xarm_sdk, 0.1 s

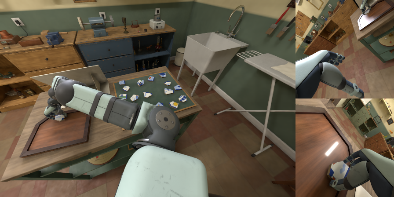R 675 -217 28, 1 0 -100, 85 53 1, 35, tips 13 5 105, 13 68 105, 6 37 53, -8 36 47. L 424 377 274, 1 0 -100, -87 50 -1, 81, tips 13 10 103, 18 -89 104, 3 -90 105, -11 -90 102. Base. Head -75 50. Camera 72 -73 567, 17 -62 -77, -96 -26 0
right.set_servo_cartesian([674.6, -216.8, 28.1, 179.4, 0.3, 122.1])
right.set_gripper_position(372)
right.move_thumb(13.3, 4.8, 104.5)
right.move_index(13.3, 67.7, 105.5)
right.move_middle(5.7, 37.5, 53.4)
right.move_ring(-8.3, 35.5, 46.8)
left.set_servo_cartesian([423.5, 377.3, 274.4, -179.5, 0.2, -119.9])
left.set_gripper_position(850)
left.move_thumb(12.6, 10.3, 103.3)
left.move_index(17.7, -89.0, 104.3)
left.move_middle(3.4, -89.5, 105.3)
left.move_ring(-10.6, -90.1, 102.1)
base.move(0.0, 0.0, 0.0)
head.move(-74.6, 50.3)

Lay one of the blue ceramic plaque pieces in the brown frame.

right.set_servo_cartesian([674.9, -217.5, 27.5, 179.4, 0.3, 122.0])
right.set_gripper_position(218)
right.move_thumb(12.8, 7.8, 104.5)
right.move_index(12.8, 64.8, 105.0)
right.move_middle(5.6, 37.6, 53.4)
right.move_ring(-8.3, 35.2, 47.5)
left.set_servo_cartesian([423.6, 377.2, 274.4, -179.6, 0.2, -119.9])
base.move(0.0, -0.1, 0.0)
